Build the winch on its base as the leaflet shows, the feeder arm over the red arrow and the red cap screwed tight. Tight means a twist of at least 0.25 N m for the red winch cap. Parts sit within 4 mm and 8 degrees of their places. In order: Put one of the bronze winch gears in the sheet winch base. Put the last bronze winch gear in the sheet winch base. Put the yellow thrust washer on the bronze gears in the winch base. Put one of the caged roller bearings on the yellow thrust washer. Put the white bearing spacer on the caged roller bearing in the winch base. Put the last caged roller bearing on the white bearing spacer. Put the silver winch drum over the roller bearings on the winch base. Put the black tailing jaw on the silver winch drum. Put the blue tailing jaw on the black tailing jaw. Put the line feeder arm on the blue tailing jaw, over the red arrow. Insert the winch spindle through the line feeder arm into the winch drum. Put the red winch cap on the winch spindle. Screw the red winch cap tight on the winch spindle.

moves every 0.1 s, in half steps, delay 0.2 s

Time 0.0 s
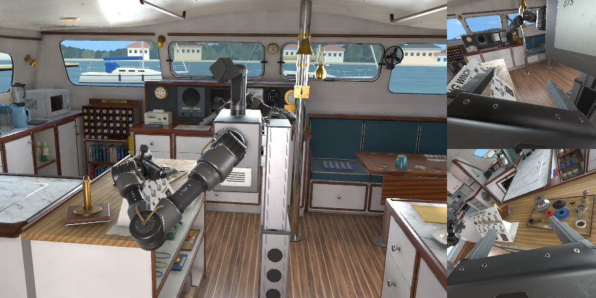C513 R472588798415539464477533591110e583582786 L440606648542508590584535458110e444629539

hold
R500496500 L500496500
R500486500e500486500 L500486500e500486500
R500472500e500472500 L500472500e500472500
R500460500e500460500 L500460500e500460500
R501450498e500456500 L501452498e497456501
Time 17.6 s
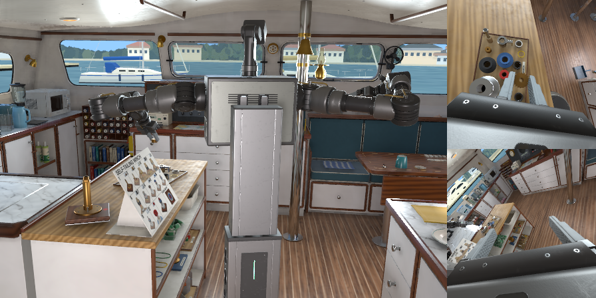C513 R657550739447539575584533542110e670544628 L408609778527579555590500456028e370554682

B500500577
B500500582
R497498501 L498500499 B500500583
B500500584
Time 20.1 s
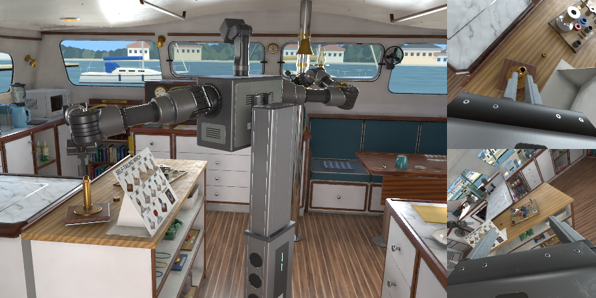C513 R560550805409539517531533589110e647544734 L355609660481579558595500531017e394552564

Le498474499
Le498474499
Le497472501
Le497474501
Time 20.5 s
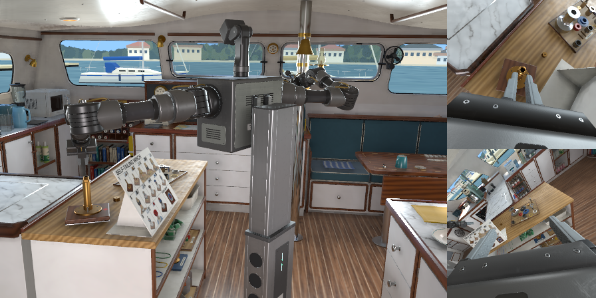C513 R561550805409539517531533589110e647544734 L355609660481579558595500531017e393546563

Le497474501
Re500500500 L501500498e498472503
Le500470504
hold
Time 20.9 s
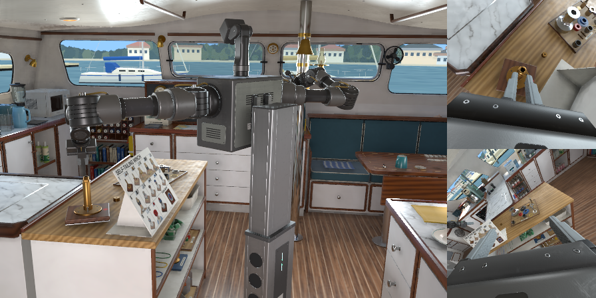C513 R561550805409539517531533589110e647544734 L355609660481579558595500531017e393540564

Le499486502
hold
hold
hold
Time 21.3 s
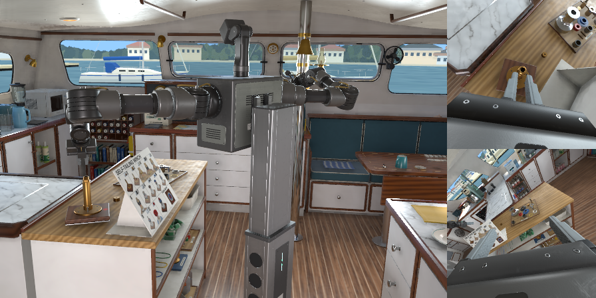C513 R561550805409539517531533589110e647544734 L355609659481579558595500531017e392536564

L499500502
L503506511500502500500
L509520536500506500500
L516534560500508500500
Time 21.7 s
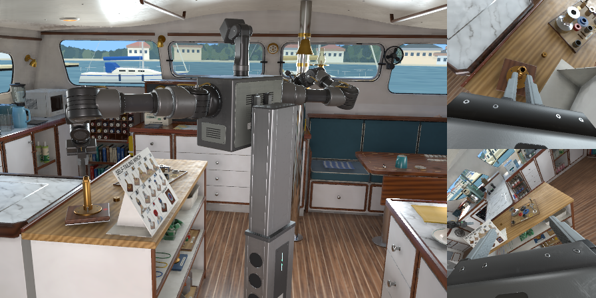C513 R561550805409539517531533589110e647543734 L355609659481579558595500531017e392535565

L521546584500512500500
L525554596500514500528
L526556598500516500500e463520594
L527556597500514500500e470522598
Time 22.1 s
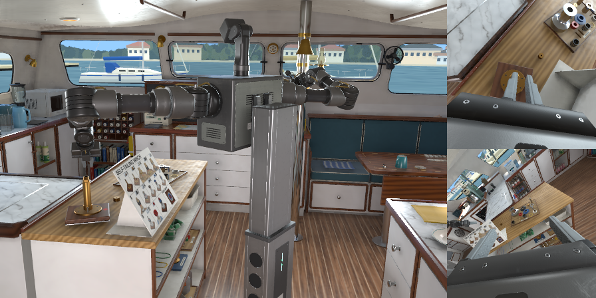C513 R561550804409539517531533589110e647543734 L357615670484579559597500526017e387537574

L527554597502514501500
L529554598502514501500
L529558598500516500500
L525558596500514500500
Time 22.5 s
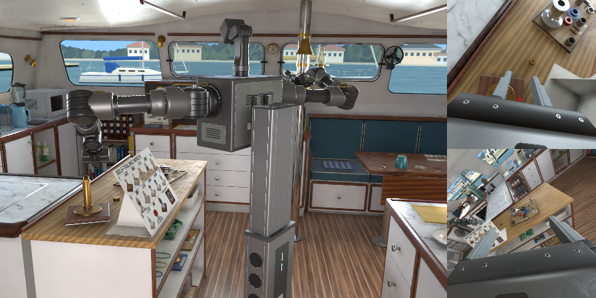C513 R560550805409539517531533589110e647543734 L363627690491579561599500515045e381542594

L525564591500512500500
L523570580502510501500
L518576564502508501500
L512572544
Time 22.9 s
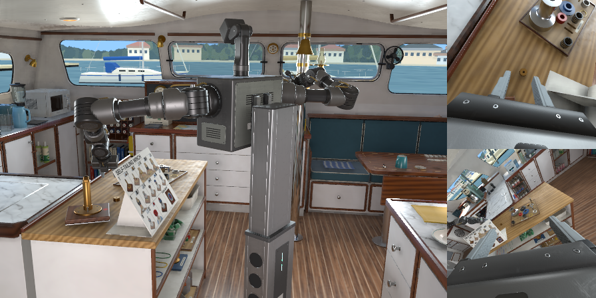C513 R560550805409539517531533589110e647544734 L368639710497579561600499505045e380551615

L505556526
L504540514
L501526505
L501518503
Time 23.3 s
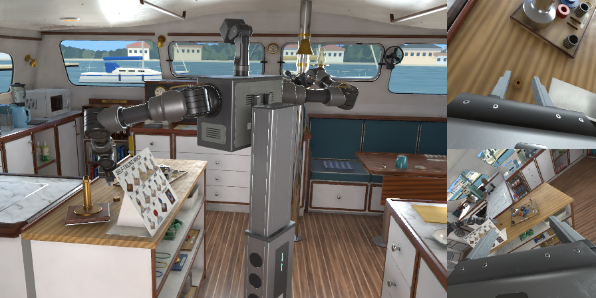C513 R561550805409539517531533589110e647543734 L371654721500579562600499501045e383562627

L500516500
L500514500
hold
hold
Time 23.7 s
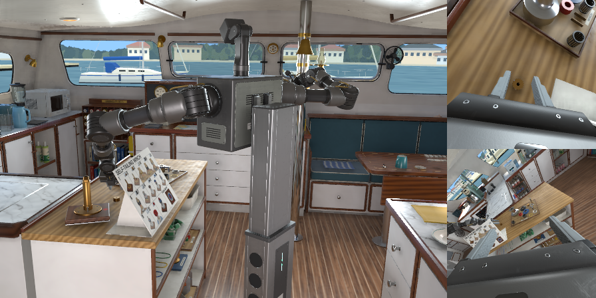C513 R561550805409539517531533589110e647544734 L372658722499579562600500502045e384566629

L499500497
hold
L499506497
L500522496
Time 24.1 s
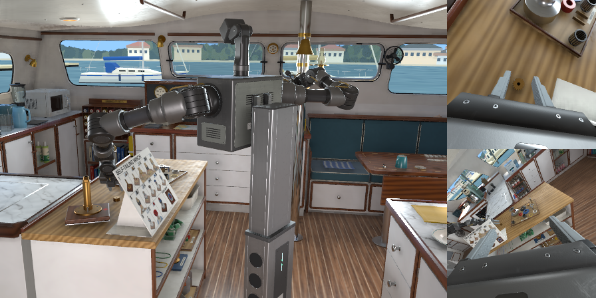C513 R561550805409539517531533589110e647544734 L371659721499579562600500502045e385566630

L500536493
L500542493
L499536495e508518514
L499528497e506514513
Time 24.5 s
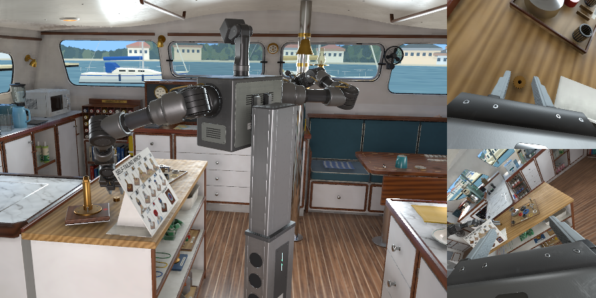C513 R561550805409539517531533589110e647544734 L371664720499579562600500502045e386569630

L500518500499500502500
L502512501
L500506500
hold
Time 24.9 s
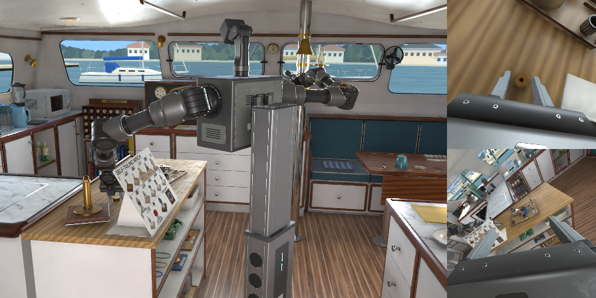C513 R561550805409539517531533589110e647544734 L371670720499579561600500502045e387573632

hold
L500500500500500500472
hold
hold
hold
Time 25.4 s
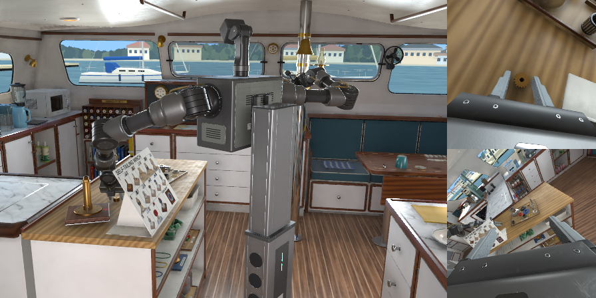C513 R561550805409539517531533589110e647544734 L371670720499579561600500502045e387573633

hold
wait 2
L501490498
L501478498
L498464499
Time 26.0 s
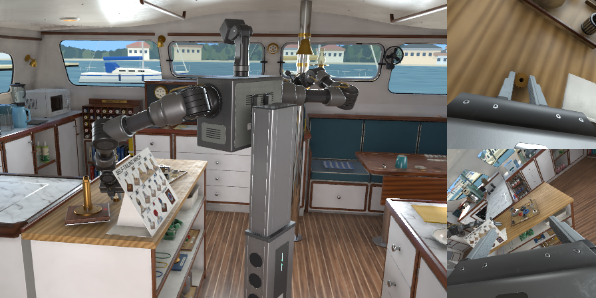C513 R561550805409539517531533589110e647544734 L371670720499579561600500502028e387573633

L497454501
L500460500
L500472500
L500488500
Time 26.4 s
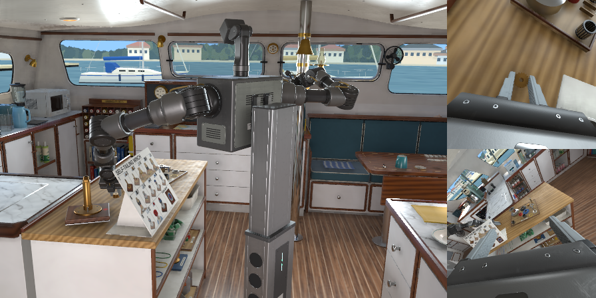C513 R560550805409539517531533589110e647544734 L371664720499579561600500502028e385569630

hold
hold
hold
L502468497
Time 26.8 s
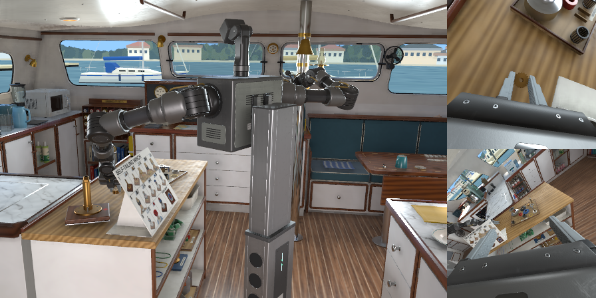C513 R561550805409539517531533589110e647544734 L371660720499579561600500502028e384566629

L501434491
L496410472500498500500
L494406450501496498500
L490416425501492498500
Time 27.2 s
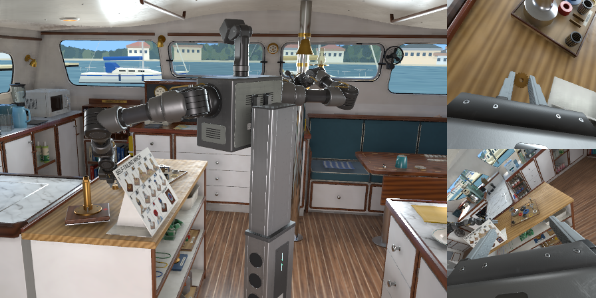C513 R560550805409539517531533589110e647544734 L371652719498579561600501502028e383562627

L488434405500490500500
L488450393500490500500
L487456391500490500500e509460389
L487458391501490498500
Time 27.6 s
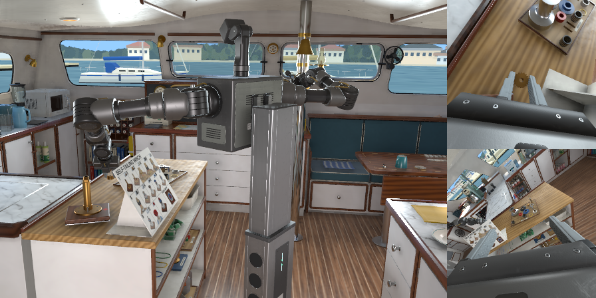C513 R561550805409539517531533589110e647544734 L369636703494579561600501508028e380550609

L487456391501490498500
L487458388498490499500
L487458388498488499500
L487458388500488500500
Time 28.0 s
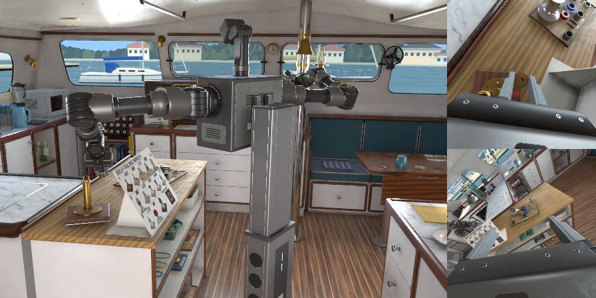C513 R560550805409539517531533589110e647544734 L367627681491579561599500515028e383543587

L487458388500490500500
R500500500 L488464386500490500500
L486476390500488500500
L487520411500490500500
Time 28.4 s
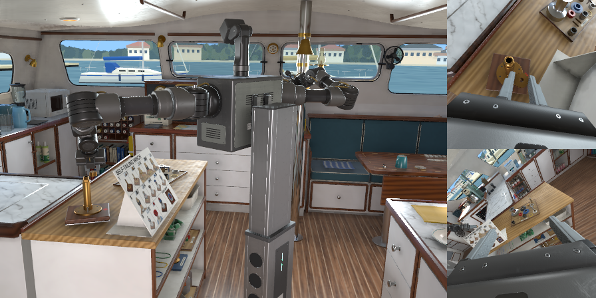C513 R560550805409539517531533589110e647544734 L364619658486579560597500523028e392540564

L488568437
R499500502 L493602473
R496500502 L492612498500498500500e471526538
L489604526e460534557
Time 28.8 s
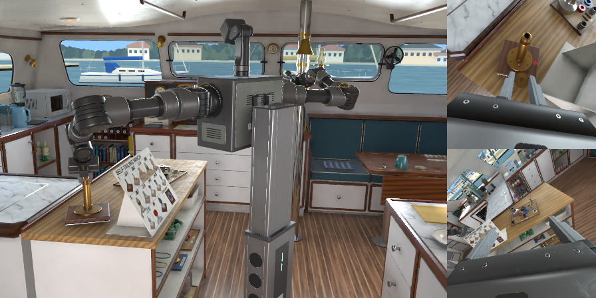C513 R561550804409539517531533589110e647544734 L362626641483579559596500528028e402542552

L484586547
L481556568
L479528580
L482520566
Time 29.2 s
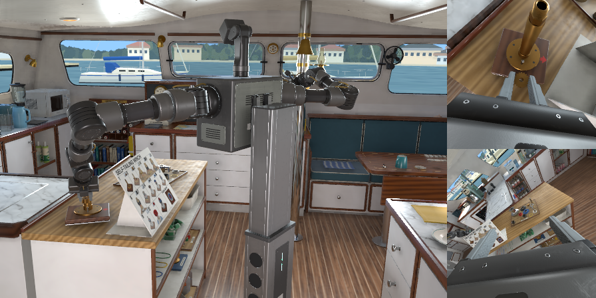C513 R560550805409539517531533589110e647544734 L359646647483579559596500529028e394548562

L488526540
L495524513
L499518502
L500514500
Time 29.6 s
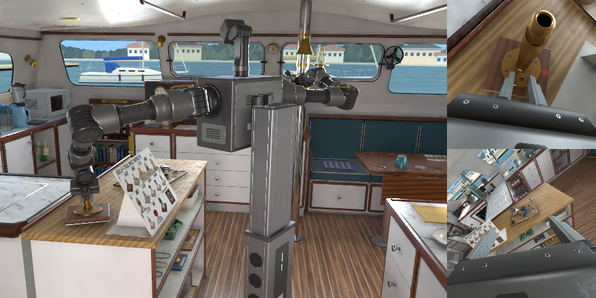C513 R560550805409539517531533589110e647544734 L356651659482579559596500529028e388553575

R503500499 L502514501
hold
hold
L500500500
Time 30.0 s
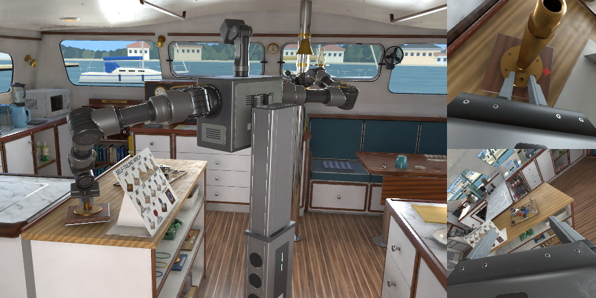C513 R561550804409539517531533589110e647544734 L356654659482579559596500529028e388555577

hold
R498500499
L497500505
L496502514
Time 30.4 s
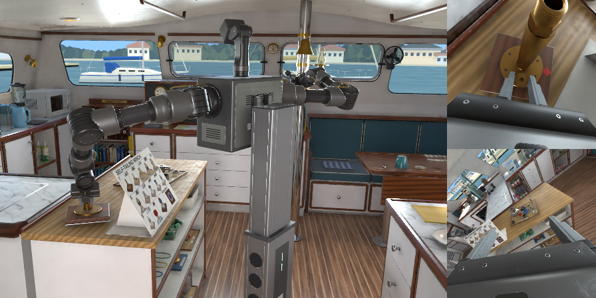C513 R561550805409539517531533589110e647544734 L356654659482579559596500529028e388556577

L495504516
L497504512
L500506504
R501498498 L500508500
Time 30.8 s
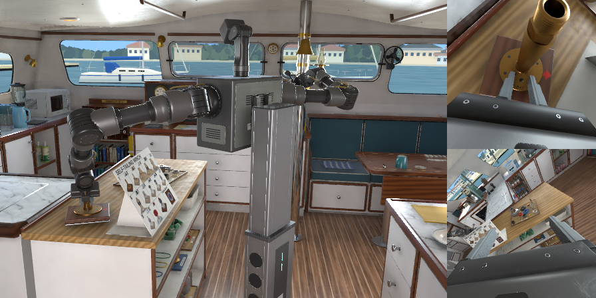C513 R560550805409539517531533589110e647544734 L355655661482579559596500529028e387556579

L499510497
L500512500
L500520504
L500524504
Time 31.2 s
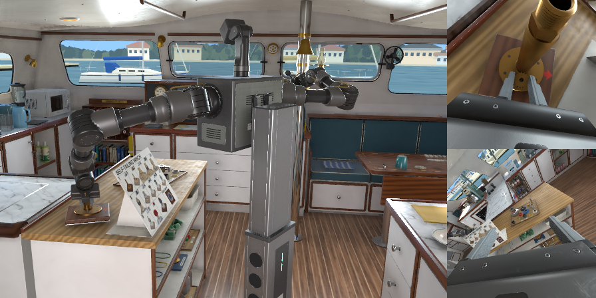C513 R561550804409539517531533589110e647544734 L355657661482579559596500529028e387557580

L501522503
L499512502
R502500501 L499504502
hold
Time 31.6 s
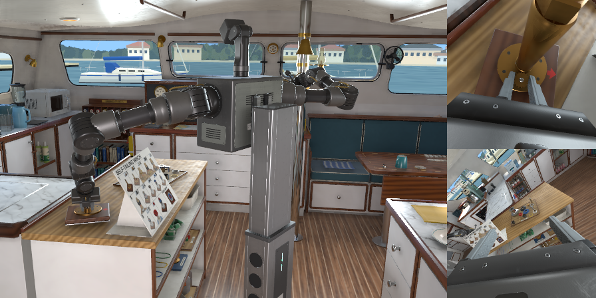C513 R560550805409539517531533589110e647544734 L356661662482579559596500529028e387560582

hold
hold
L499504502500500500514
L501504503500500500509
hold
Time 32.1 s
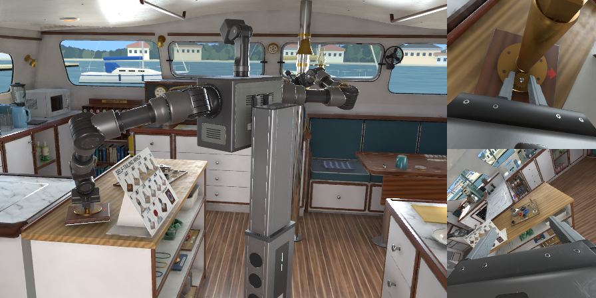C513 R561550805409539517531533589110e647544734 L355661661482579559596500529028e387560582

hold
R498500499 L499500497
hold
hold
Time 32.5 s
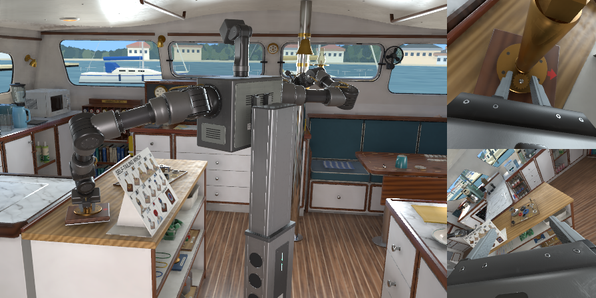C513 R561550805409539517531533589110e647544734 L355662662482579559596500529037e387561582

hold
hold
R503524523499508495500 L502480485
R506550545497518489500 L503458471500498500500
R510570566496526486500 L489436463500490500500
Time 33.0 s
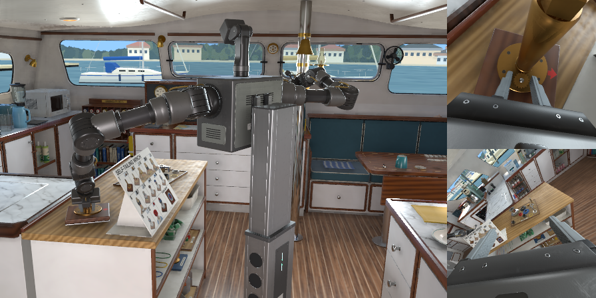C513 R560550805409539517531533589110e647544734 L355662662482579559596500529037e387561582

R513582577496530484500 L474426466502480501500
R514588582494532483500 L455426474502474501500e511460465
R515594585493534480460e486506543 L442430480502470501500e507462476
R514594587493534480460 L436432483502468501500
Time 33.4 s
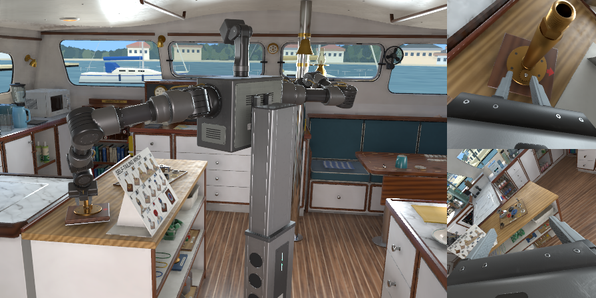C513 R562563817417547529547532582110e646543739 L353650655478579558593501536037e389554573

R514594587493534480460 L438434480502466501500
R514592587495536481460 L442436480503470502500
R516592583496536479460 L453448482502476501500
R516592583496536479472e467506569 L466464487502482501500
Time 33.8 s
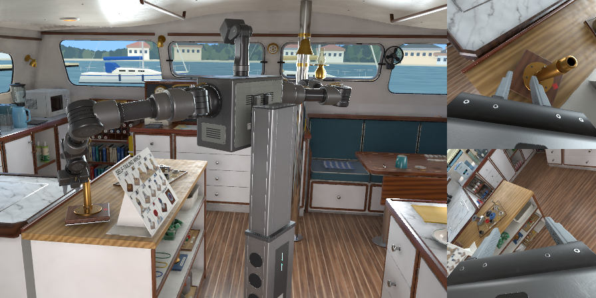C513 R565582834432559544568528568087e643544749 L341636651465578552583501556037e391547568

R516590583496534479500e459508574 L478478494500488500500
R515592585495534481500 L490490497500494500500
R516590583495536481500
R518592580493536480500
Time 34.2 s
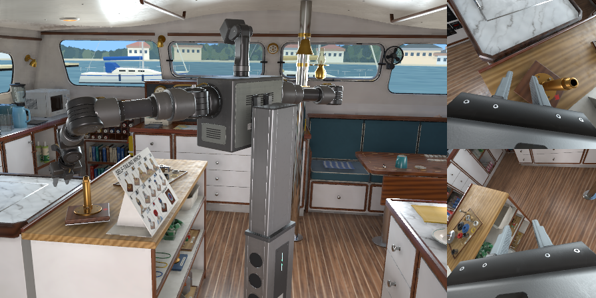C513 R568600851453569555585520549044e636545762 L334628648457577548575500566037e391544567

R516588579495534481500 L500500500
R517582575495532481500
R517574566497530482500e418500577 L499500502
R510554550498522487500 L500500500
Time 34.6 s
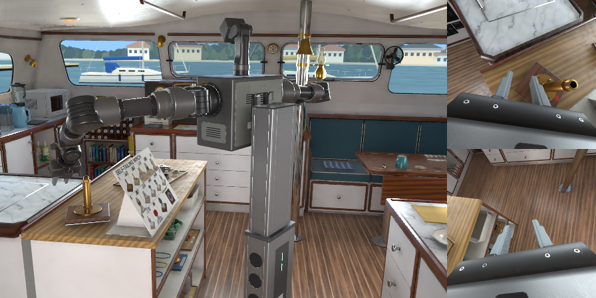C513 R571619868476576560596509526044e624543780 L333627648457577548574500567037e391544567

R508536530498514492500 L500500500
R506514513
R503504502 L502500497
hold
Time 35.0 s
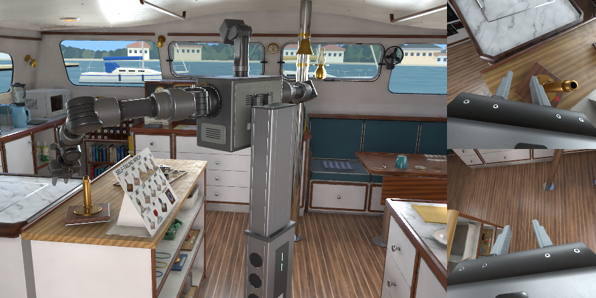C513 R573631879492579561599501511044e610543792 L333627648457577548574500567037e391544567

hold
R501500498 L501500503 B500500501
B500500506
B500500516
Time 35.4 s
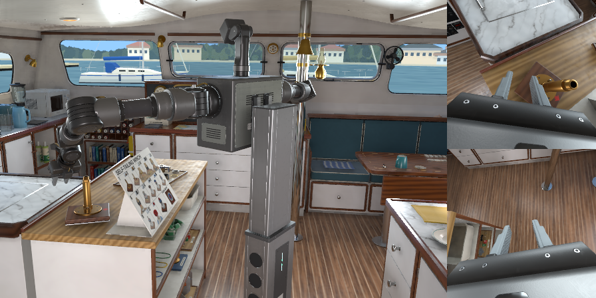C513 R573631879493579561599500510044e609543793 L333627648457577548574500567037e391544567

R500498500 B500500528
R496498500 L499502495 B500500539
B500500549
R494498499 L499502495 B500500558
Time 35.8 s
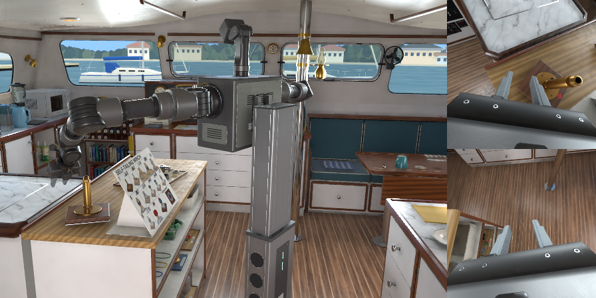C513 R565632881491579561599501514044e603543796 L334627641455577546572500570037e395544562

B500500565
B500500573
R500500500 L501498498 B500500578
B500500581
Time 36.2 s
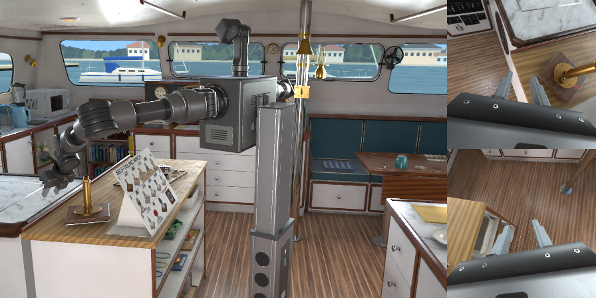C513 R527631883481579559595500530044e579543806 L338628610448577538560500580037e411544541

R498500499 B500500583
L501500498 B500500584
B500500582
B500500579
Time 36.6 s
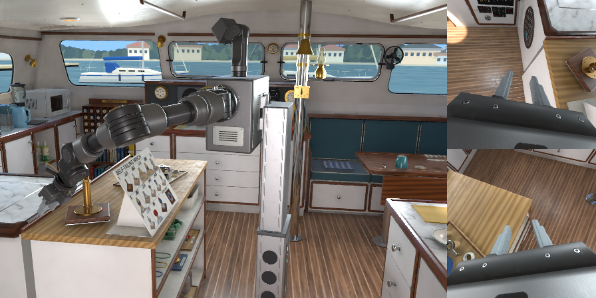C513 R474631877468579553586500551044e543543814 L353627567441577525540500592037e440544517

B500500574
L499500502 B500500568
R502500501 B500500561
B500500552
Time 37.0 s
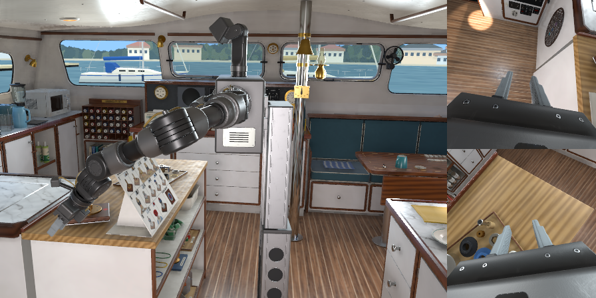C513 R425631859458579544572500569044e506543813 L378627530437577511518500598037e473544501

B500500541
R503500502 L501498503 B500500530
L500498504 B500500520
R502500504 L498498503
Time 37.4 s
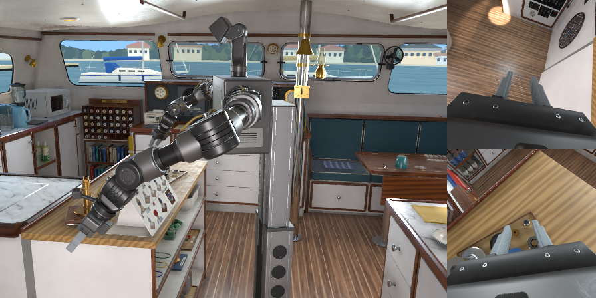C513 R395631841451579537561500579044e481543808 L398628508436577502502500600037e497544495

R502500504 L496500502
R502500504
hold
hold
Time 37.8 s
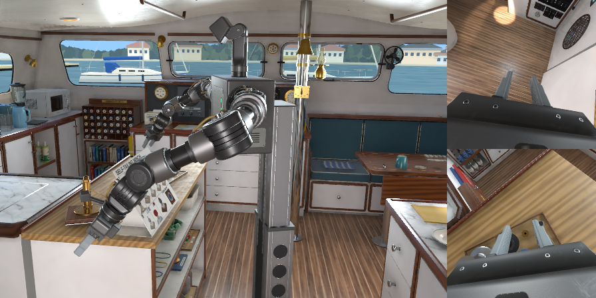C513 R388631836450579536558500581044e476543806 L403627504436577499499500600037e502544494

hold
R501518498500492500500
R499538497500484500500
R499558497500474500500
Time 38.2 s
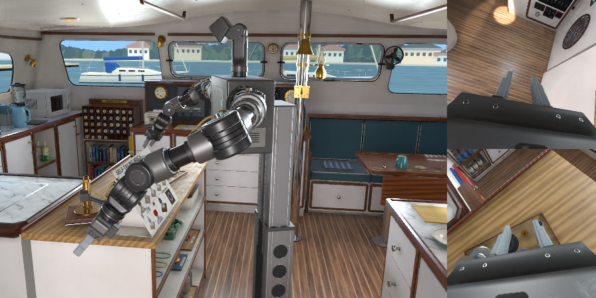C513 R389631837450579535558500582044e477543806 L403628504436577499499500600037e502544494

R496568495500470500500
R498576496500472500500
R497572494502478501500e459536483
R498556492502486501500e473534487
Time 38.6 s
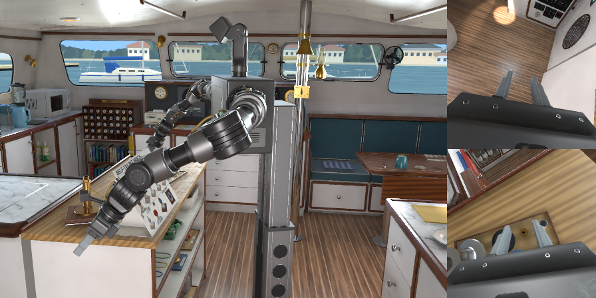C513 R388644836444579526542500591044e472545805 L403627504436577499499500600037e502544494

R500540493500494500500e483528490
R499524497
R503518499
R500516500
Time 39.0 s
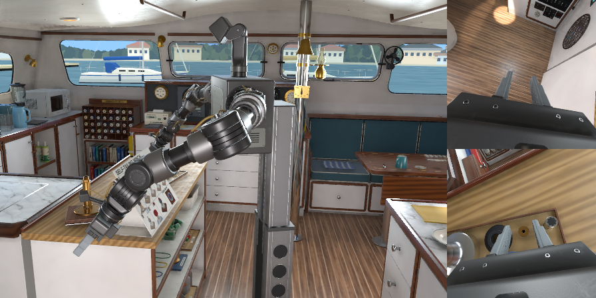C513 R388655835442579521535500594044e466551802 L403628504436577499499500600037e502545494

R500514500
R500508500
hold
hold
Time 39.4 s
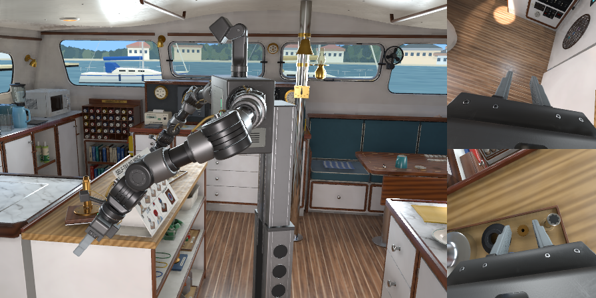C513 R388658835442579521535500594044e464554801 L403628504436577499499500600037e502544494

R499518497
R498536496
R498544496
R498540499
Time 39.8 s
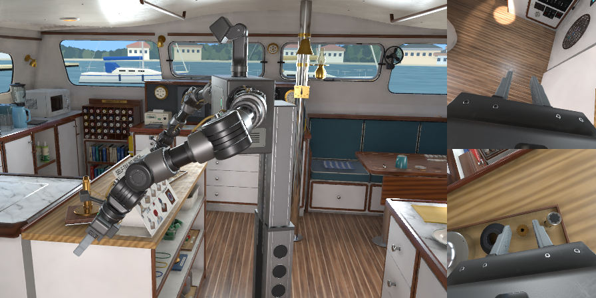C513 R388660835442579521535500594044e463555801 L403627504436577499499500600037e502544494

R500532500
R500522500
R502512501
R500508500
